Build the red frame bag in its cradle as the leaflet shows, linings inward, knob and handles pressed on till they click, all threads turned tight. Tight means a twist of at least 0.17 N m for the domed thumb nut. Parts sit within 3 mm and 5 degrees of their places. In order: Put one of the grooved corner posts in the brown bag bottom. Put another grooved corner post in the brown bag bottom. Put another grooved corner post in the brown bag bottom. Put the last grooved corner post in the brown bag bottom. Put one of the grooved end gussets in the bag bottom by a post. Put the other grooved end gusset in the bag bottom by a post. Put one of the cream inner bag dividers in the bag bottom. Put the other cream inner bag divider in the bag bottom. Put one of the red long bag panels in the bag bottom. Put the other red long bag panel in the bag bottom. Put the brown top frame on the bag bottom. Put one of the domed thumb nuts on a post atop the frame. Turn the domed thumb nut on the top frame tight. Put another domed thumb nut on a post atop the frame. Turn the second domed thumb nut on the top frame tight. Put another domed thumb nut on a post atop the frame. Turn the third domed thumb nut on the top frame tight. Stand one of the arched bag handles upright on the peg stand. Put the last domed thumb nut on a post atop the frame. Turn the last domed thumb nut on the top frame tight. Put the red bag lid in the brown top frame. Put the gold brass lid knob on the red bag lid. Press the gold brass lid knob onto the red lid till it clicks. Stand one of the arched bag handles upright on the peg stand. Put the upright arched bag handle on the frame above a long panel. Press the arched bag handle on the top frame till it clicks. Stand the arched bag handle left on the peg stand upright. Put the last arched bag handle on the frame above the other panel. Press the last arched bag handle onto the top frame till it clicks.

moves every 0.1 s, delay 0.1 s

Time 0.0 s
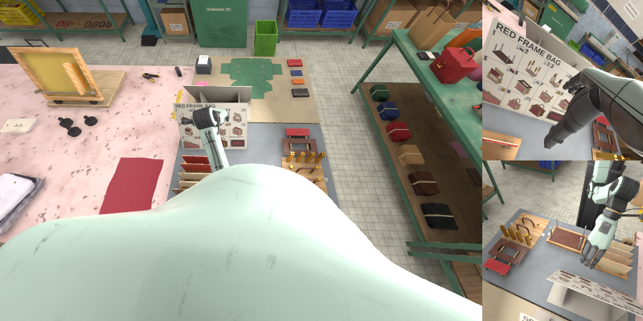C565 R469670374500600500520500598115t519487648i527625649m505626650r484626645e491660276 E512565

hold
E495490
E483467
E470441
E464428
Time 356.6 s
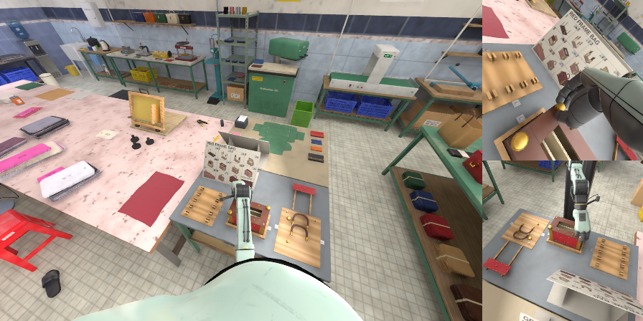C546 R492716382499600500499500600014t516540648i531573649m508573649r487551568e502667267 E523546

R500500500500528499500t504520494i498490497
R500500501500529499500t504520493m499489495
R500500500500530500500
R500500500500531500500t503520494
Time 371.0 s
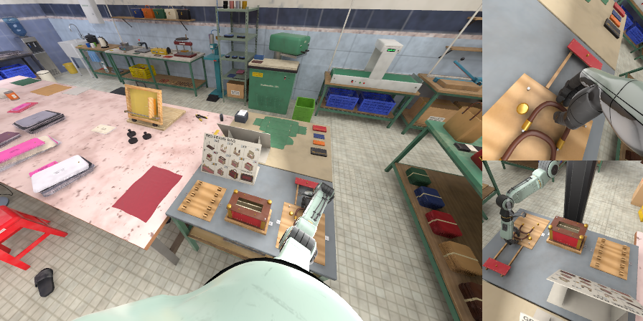C546 R597729369489595469532533589020t520536649i531574650m508576650r487548580e545646293 E523546

Rt500504500i500494500m500496500
Rt500504500i500494500m500496500
Rt500504500i500498499m500496500
R500500499t500504500m500496500
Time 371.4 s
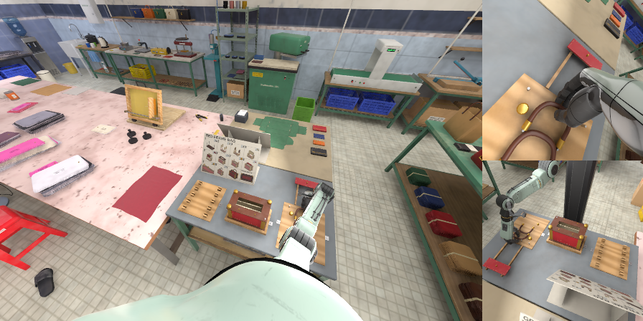C546 R597729369489595469532533589010t520540649i531568651m508571650r487548580e545646293 E523546

Rt500499500i499500499m500496500
Rt500502500i499497500m500499500
Rt500506498i499495499m500498499r500500499
Rt501511497i499493498m500497498r500500496
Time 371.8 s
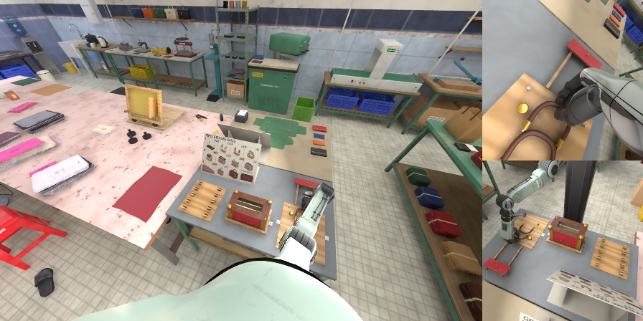C546 R597729369489595469532533589009t520541649i531569650m508569650r487548580e545646293 E523546

Rt501512496m500495497
Ri499493498r500500496
Rr500500497
Rm499495498r500500497
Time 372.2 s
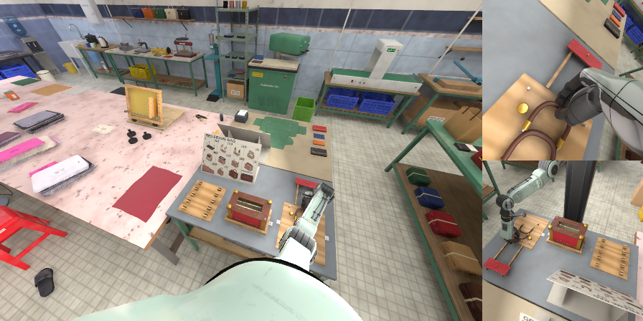C546 R597729368489595469532533589007t520542648i531568650m509568649r487548575e545647293 E523546

Rr500500497
R500498500502500499500r500501497
R500495500505500498500
R499492499508500497500r500501497
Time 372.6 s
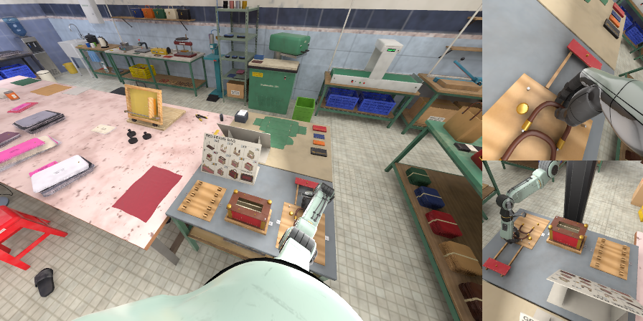C546 R597729368490595472532530590007t520542648i531567650m508568649r487549571e543649290 E523546

R499491499510500496500
R500492499510500496500
R500493499511500497500r500501498
R500493499512500496500
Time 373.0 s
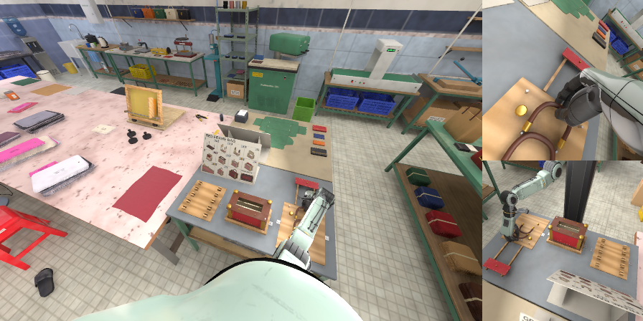C546 R597725369496599486533515593007t520542648i531567650m508568649r487549569e538656281 E523546

R500492499513500496500
R499492499514500495500r499502499
R499492499514500495500
R499493498515500495500
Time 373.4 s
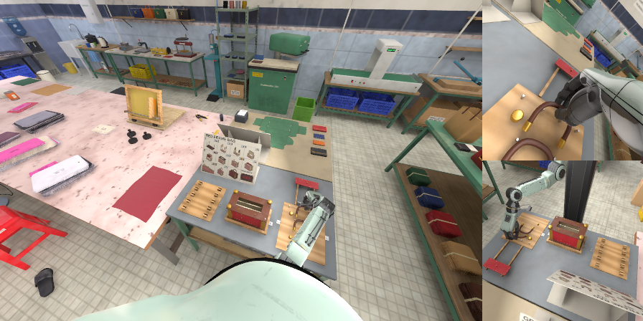C546 R597722369503600506534493594007t520542648i531567650m508568649r486551567e531662272 E523546

R500494499515500495500
R500495499515500495500
R500494499516500495500
R499495499516500495500
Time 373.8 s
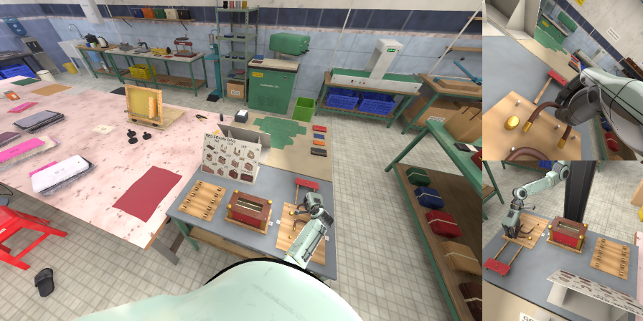C546 R598718370511595529532469590007t520542648i531567650m508568649r486552567e525666263 E523546

R499496499515500495500
R499498498514500495500
R500499498513500496500
R500499499512500496500
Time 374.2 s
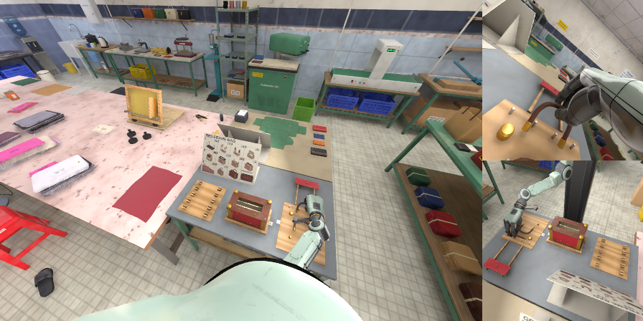C546 R597716370518585549529448580007t520542648i531567650m508568649r486552567e521667258 E523546

R499499499511500496500
R499500498510500497500
R499500498509500497500
R499500499509500497500
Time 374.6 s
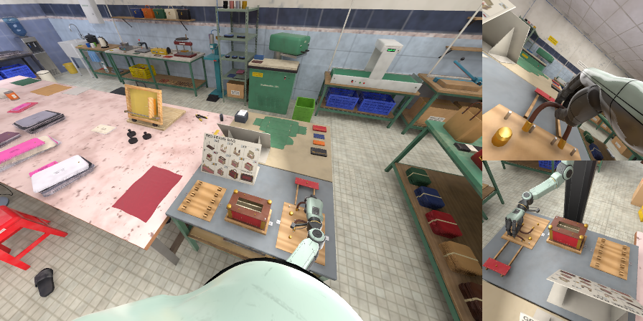C546 R598715370522575562526434571007t520542648i531567650m508568649r486552567e520668257 E523546

R499501499509500497500
R500501499510500497500
R500501499510500496500
R499501499510500496500
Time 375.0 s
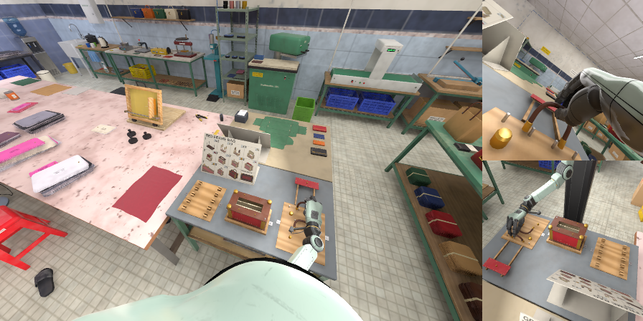C546 R597715370526564572522424561007t520542648i531567650m508568649r486552567e521668257 E523546

R500501499509500497500
R501501499507501498500
hold
hold
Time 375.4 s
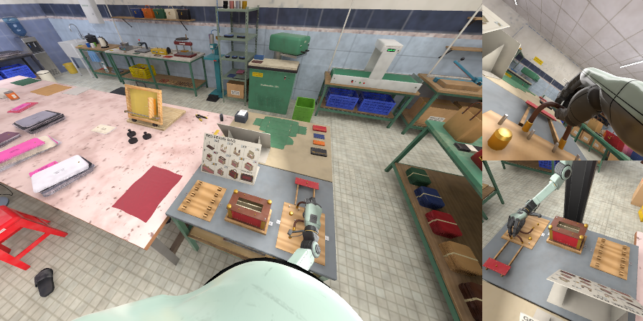C546 R597715370529554579519416551007t520542648i531567650m508568649r486552567e523667259 E523546

hold
hold
hold
R500501500500500502500
R500502500500500503500
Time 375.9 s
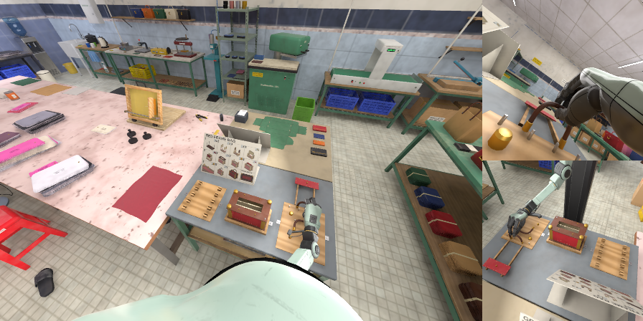C546 R598715370529554579519416551007t520542648i531567650m508568649r486552567e523667259 E523546

R500502500500500503500
R500502500
R500502500
hold
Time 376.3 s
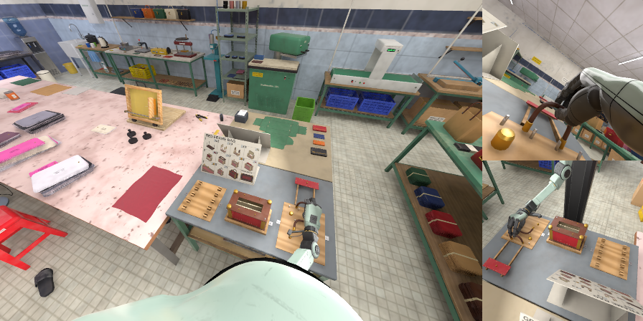C546 R597717370527555579522417551007t520542648i531567650m508568649r486552567e524667260 E523546

R500501500
hold
hold
hold
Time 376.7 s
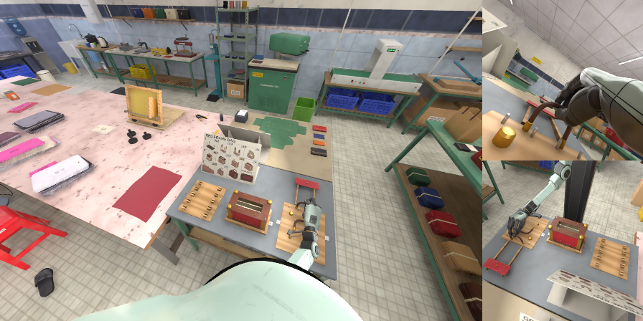C546 R597717370527555579522417551007t520542648i531567650m508568649r486552567e524667260 E523546

Rt501506499i499496499m500498500
R500501500t501500500i500499500m500499500
Rt500499500i500501500m500501500
hold
Rt500499500i500501500m500501500
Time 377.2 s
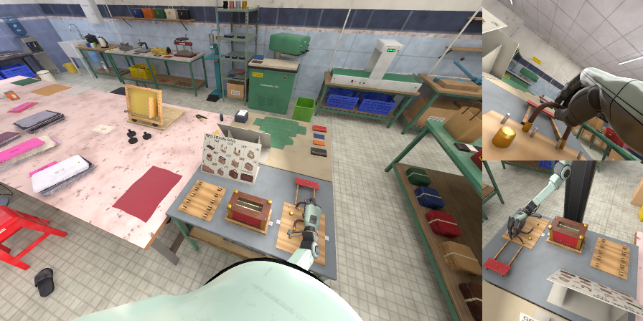C546 R598717370527555579522417551010t520540649i531568651m508570650r486552567e524667260 E523546

Ri500501500m500501500
Rt500495500i500505500m500505500r500500501
Rt500492500i500511500m500509500r500498505
Rt500490500i500512499m500510500r501496508
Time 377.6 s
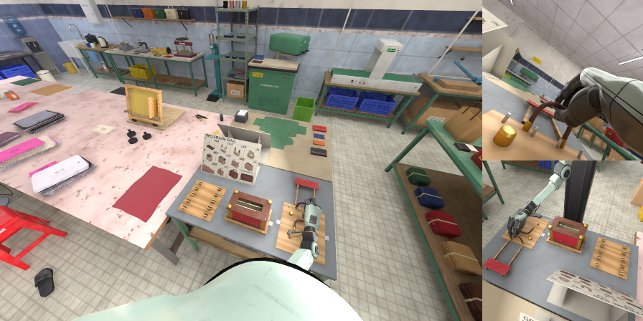C546 R597717370527555579522417551018t520536649i531573651m508574650r486552568e524667260 E523546

Rt500494500r501497508
Rm500504500r500499507
R500498500r500500505
R500489500
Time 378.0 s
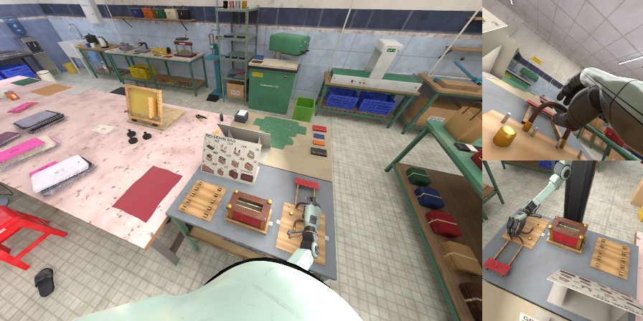C546 R598717370527555579522417551032t519530649i531582650m508581650r486549578e524667260 E523546

R500479500r500500502
R500468500i499500500
R500464499
R500466499
